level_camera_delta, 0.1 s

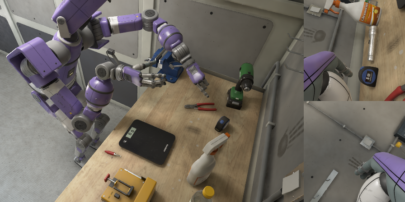R 56 491 639, 95 -11 29, 28 -13 -95, 96, tips 15 -12 123, 21 106 124, 4 106 125, -13 107 122. L 304 691 753, 63 77 -10, -12 22 97, 66, tips 15 9 124, 15 -102 125, 6 -44 74, -10 -40 66. Camera 1693, 5 72 69, 100 -6 0

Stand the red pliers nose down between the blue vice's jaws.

R500499500500500500500 L490514485521504499501t500500500i500500500m500500500r500500500
